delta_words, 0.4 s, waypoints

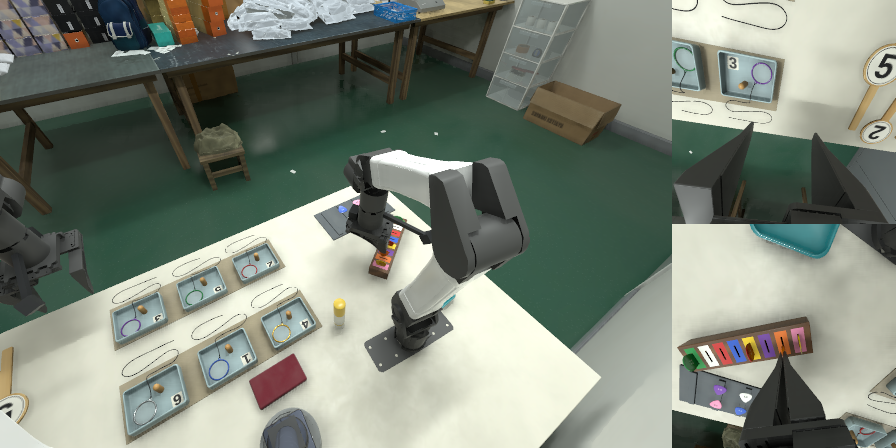R 118 580 444, 0 100 3, -39 3 -92, 0. L -520 515 278, -3 100 5, -86 0 -51, 75. Camera 644, 0 74 68, 100 0 0

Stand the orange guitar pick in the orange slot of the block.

R left 1 down 1 away 1 close 1 L right 0
